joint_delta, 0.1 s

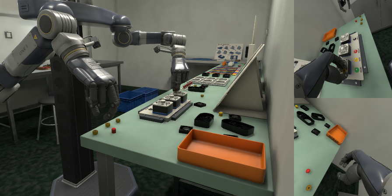R joints 84 61 -61 104 61 -86 4, 450 -415 100, 0 0 -100, 100 0 0, 23, tips 15 28 124, 24 66 126, 6 66 125, -10 40 66, -22 39 59. L joints 48 90 -94 103 96 -49 -12, 461 84 70, 0 0 -100, -45 89 0, 6, tips 16 -35 124, 24 -56 125, 6 -57 125, -10 -43 56, -22 -42 51. Torso joints 476. Base. Camera 775 -791 267, -45 85 -26, 88 47 0

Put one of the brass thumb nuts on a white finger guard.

R501498498500498501499501t500500500i500500500m500500500r500500500l500500501 L467434561405605367211494t499487496i499506498m500507497r500500500l500500500 T501 B500500500
